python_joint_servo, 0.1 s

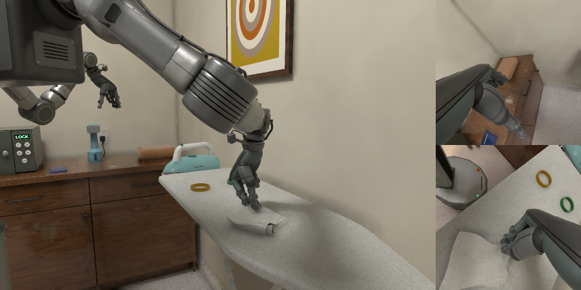R joints -16 54 104 60 -77 -51, 307 -594 908, -27 -39 -88, 49 73 -47, 0, tips 18 44 149, 28 59 149, 7 58 150, -12 51 66, -26 49 60. L joints 42 18 102 15 -105 14, 729 265 1195, 0 0 -100, -100 0 0, 114, tips 18 13 147, 25 -124 148, 5 -124 149, -15 -125 145, -33 -123 122. Torso joints 941. Camera -483 -795 1205, 92 35 -15, 35 -93 -1
right.servo_j([-0.285, 0.950, 1.816, 1.045, -1.347, -0.885])
right.gripper.move(0.000)
right.move_thumb(0.018, 0.044, 0.149)
right.move_index(0.028, 0.059, 0.149)
right.move_middle(0.007, 0.058, 0.150)
right.move_ring(-0.012, 0.051, 0.066)
right.move_little(-0.026, 0.049, 0.060)
left.servo_j([0.727, 0.309, 1.783, 0.255, -1.833, 0.251])
left.gripper.move(0.114)
left.move_thumb(0.018, 0.013, 0.147)
left.move_index(0.025, -0.124, 0.148)
left.move_middle(0.005, -0.124, 0.149)
left.move_ring(-0.015, -0.125, 0.145)
left.move_little(-0.033, -0.123, 0.122)
torso.move(0.941)

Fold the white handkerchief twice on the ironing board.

right.servo_j([-0.305, 0.960, 1.822, 1.046, -1.323, -0.815])
right.move_thumb(0.019, 0.060, 0.144)
right.move_index(0.026, 0.051, 0.146)
right.move_middle(0.007, 0.051, 0.146)
right.move_ring(-0.012, 0.052, 0.067)
right.move_little(-0.025, 0.048, 0.061)
